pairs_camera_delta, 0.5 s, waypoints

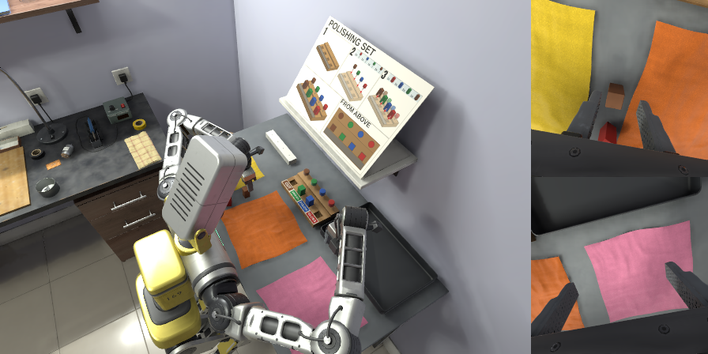R 223 236 980, 1 63 78, 48 68 -55, 110. L -71 26 1287, 9 59 80, 46 69 -56, 46. Base. Camera 1881, -1 -63 -78

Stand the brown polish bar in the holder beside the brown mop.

R: position x=+0 y=+0 z=+0 | L: position x=-7 y=+28 z=+36 rotation rx=-0.5 ry=-1.2 rz=+0.9 | base forward=+0 left=+0 turn_left=+0.0
